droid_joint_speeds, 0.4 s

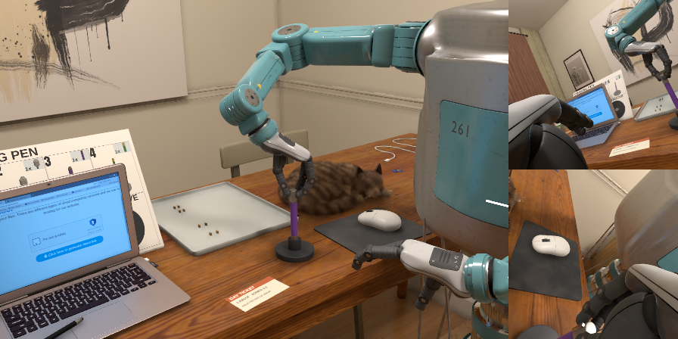R joints 101 67 -113 109 -61 86 64, 325 -316 153, 0 -1 -100, -88 48 0, 7, tips 14 34 124, 25 54 126, 7 58 125. L joints 26 52 -67 124 -4 -8 62, 342 27 113, 12 -66 -74, -61 54 -58, 96, tips 15 12 123, 21 -106 124, 4 -106 125. Torso joints 297. Base. Camera 823 566 535, -40 -86 -31, -90 43 -4

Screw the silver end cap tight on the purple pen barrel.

[-0.07, 0.72, 0.06, 0.36, -0.04, -0.95, 1.38, 1.00, 0.000, 0.000, 0.000, 0.000, 0.000, 0.000, 0.000, 0.000, 0.000, 0.00, 0.00, 0.00, 0.00, 0.00, 0.00, 0.00, 0.00, 0.000, 0.000, 0.000, 0.000, 0.000, 0.000, 0.000, 0.000, 0.000, 0.001, 0.000, 0.000, 0.000]
